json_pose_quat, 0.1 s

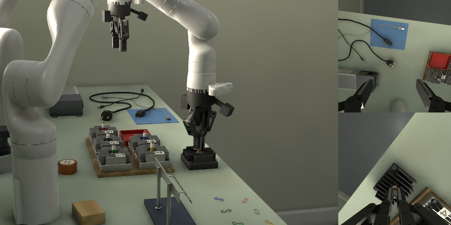R 516 -135 67, 0 1 -100, -84 -54 0, 9. L 432 357 260, 0 0 -100, 0 -100 0, 85. Camera -68 -1459 511, 34 91 -25, 94 -35 1
{"right": {"position": [0.516, -0.135, 0.067], "rotation": [0.004, -0.878, 0.478, 0.005], "gripper": 0.009}, "left": {"position": [0.432, 0.357, 0.260], "rotation": [0.000, -1.000, 0.000, 0.000], "gripper": 0.085}}

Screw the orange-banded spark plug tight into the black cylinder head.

{"right": {"position": [0.516, -0.136, 0.067], "rotation": [0.001, -0.814, 0.581, -0.001], "gripper": 0.024}}
